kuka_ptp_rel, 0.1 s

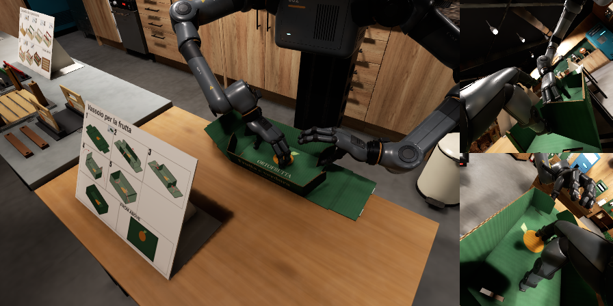R joints 73 48 -98 95 -69 26 136, 443 34 17, 1 2 -100, 8 100 2, 96, tips 17 -13 122, 29 105 124, 6 107 124, -18 106 121. L joints -1 65 -35 98 -13 55 55, 441 173 91, 22 -76 -61, -15 59 -79, 95, tips 18 7 122, 29 -102 125, 6 -106 124, -18 -107 121. Torso joints 624. Base. Camera 1073 359 642, -59 -47 -66, -57 82 -7

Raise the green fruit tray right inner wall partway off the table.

R: PTP_REL {A1 -0.03, A2 -0.07, A3 0.02, A4 -0.11, A5 0.05, A6 0.05, A7 -0.06}
L: PTP_REL {A1 -0.98, A2 0.86, A3 1.27, A4 -2.09, A5 1.51, A6 2.74, A7 -0.50}
L: GRIP(96.0)
L: SET_thumb({thumb_x -0.1, thumb_y 1.0, thumb_z 0.0})
